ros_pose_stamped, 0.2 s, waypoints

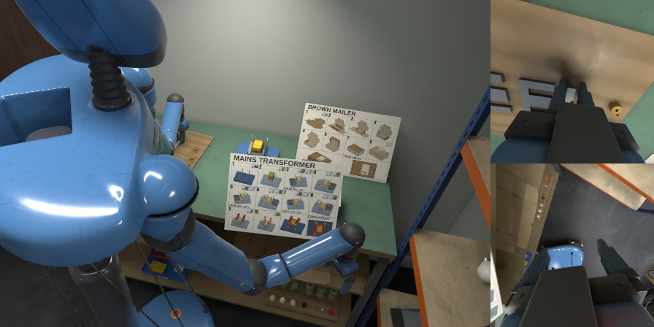R 590 -242 906, 0 0 -100, 0 -100 0, 94. L 292 699 880, 0 0 -100, 77 -64 0, 26. Base. Camera 34 -693 1936, 31 69 -65, 92 -38 4
right_pose: {position: {x: 0.5901, y: -0.2416, z: 0.9061}, orientation: {x: 1.000, y: 0.000, z: 0.000, w: 0.000}}
right_gripper: {position: 0.0940}
left_pose: {position: {x: 0.2919, y: 0.6994, z: 0.8805}, orientation: {x: -0.906, y: -0.423, z: 0.001, w: 0.000}}
left_gripper: {position: 0.0256}
base: {forward: 0.0000, left: 0.0000, turn_left: 0.000}

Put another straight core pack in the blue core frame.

right_pose: {position: {x: 0.5901, y: -0.2416, z: 0.9060}, orientation: {x: 1.000, y: 0.000, z: 0.000, w: 0.000}}
left_pose: {position: {x: 0.2920, y: 0.6994, z: 0.8807}, orientation: {x: -0.906, y: -0.423, z: 0.001, w: 0.000}}
left_gripper: {position: 0.0000}
